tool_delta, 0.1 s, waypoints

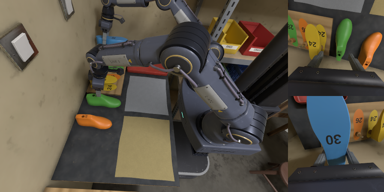R -200 479 813, -18 97 -17, -3 -17 -98, 56. L -171 520 452, -18 97 19, 3 20 -98, 78. Base. Camera 1414, 8 78 62, 100 -10 0

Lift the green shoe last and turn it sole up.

R501476538518499497490 L502505535478499503500 B501500500
